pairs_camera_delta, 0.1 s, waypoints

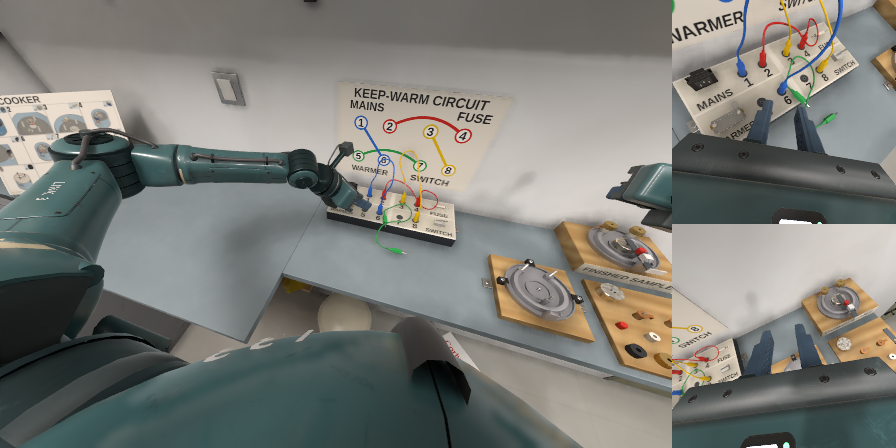R 476 -42 358, 44 -10 89, 84 40 -37, 30. L 70 -61 592, 65 22 72, 47 63 -62, 30. Base. Head 18 47. Camera 1408, 0 -68 -73

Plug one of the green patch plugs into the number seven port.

R: position x=+0 y=+0 z=+0 rotation rx=-0.2 ry=+0.0 rz=+0.1 | L: position x=+17 y=+7 z=-14 rotation rx=-16.3 ry=-4.1 rz=-12.1 | base forward=+0 left=-1 turn_left=+0.0 | head pan=-0.1 tilt=-0.1
